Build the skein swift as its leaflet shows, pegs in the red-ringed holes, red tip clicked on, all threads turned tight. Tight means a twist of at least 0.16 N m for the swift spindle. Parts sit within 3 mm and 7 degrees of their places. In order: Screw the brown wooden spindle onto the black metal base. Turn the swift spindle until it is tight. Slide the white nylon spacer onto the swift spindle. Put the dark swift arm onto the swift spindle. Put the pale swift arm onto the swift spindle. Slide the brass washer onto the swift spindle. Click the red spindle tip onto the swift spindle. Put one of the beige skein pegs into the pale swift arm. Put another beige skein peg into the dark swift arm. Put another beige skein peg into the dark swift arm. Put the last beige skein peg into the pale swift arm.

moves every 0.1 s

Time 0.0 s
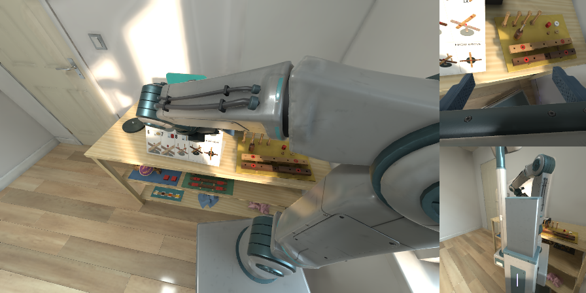C548 R500583342545575548589466469110e546518267 E495548

hold
E499510
E496532
E493558
E491570
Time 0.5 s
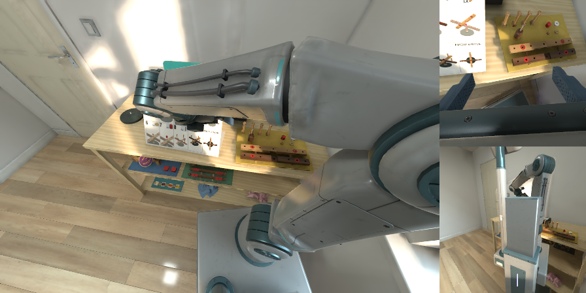C553 R499582343545575549589466470110e546517269 E495553

E492560
hold
hold
hold
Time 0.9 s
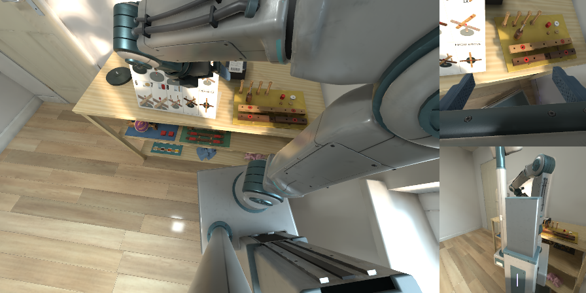C564 R496579346543575550590466472110e545514274 E493565

hold
hold
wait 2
B497500495
B488500483
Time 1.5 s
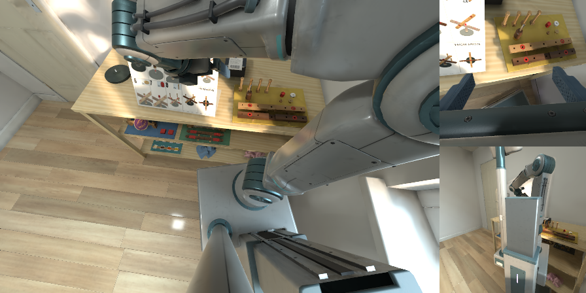C565 R496579346543575550590466473110e545514274 E493565

B475501465
R501499499 B463502448
B454503435
R501500500 B448503429
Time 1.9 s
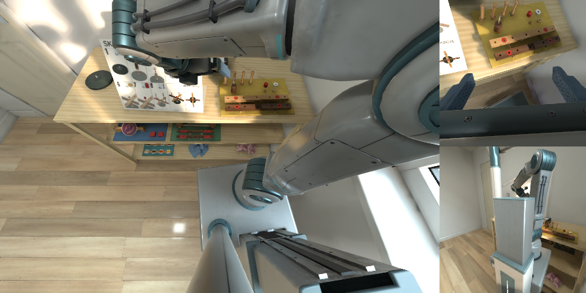C565 R496578347543575550590466473110e544514277 E493565

B445504425
B446504427
B451503432
B459502446
